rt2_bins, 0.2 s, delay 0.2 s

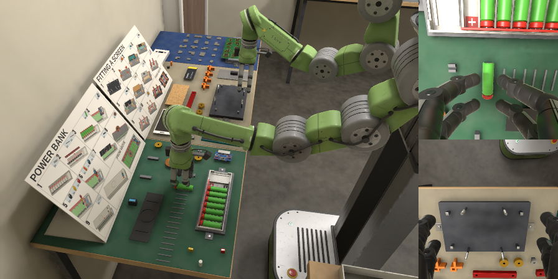R 446 -335 139, 0 0 -100, 0 100 0, 126, tips 18 -74 147, 18 74 147, -18 74 147, -18 -74 147. L 608 152 56, 0 0 -100, 3 100 0, 19, tips 18 18 147, 18 -18 147, -18 -18 146, -18 18 147. Base. Camera 433 826 899, 10 -71 -69, -99 -15 1

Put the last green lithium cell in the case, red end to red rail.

0 128 128 128 128 128 128 0 128 128 128 128 128 128 128 128 128 128 128 128 129 128 127 128 128 128 216 128 128 128 128 128 128 128 128 128 128 128 128 128 128 128
